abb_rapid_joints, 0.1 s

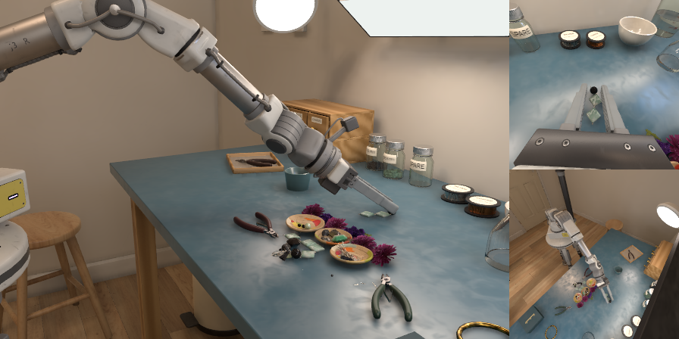R joints -27 63 7 71 -128 15 -51, 729 376 23, 77 28 -57, 34 -94 0, 26. Torso joints 185. Camera 746 -500 329, -29 92 -27, 95 30 -1
MoveAbsJ [-26.7,63.3,6.8,70.5,-127.5,14.6,-50.8], vmax, fine, tool0;
g_MoveTo 26.0;
Set_torso [184.8];

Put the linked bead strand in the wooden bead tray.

MoveAbsJ [-26.5,64.5,7.1,69.3,-128.2,14.7,-50.7], vmax, fine, tool0;
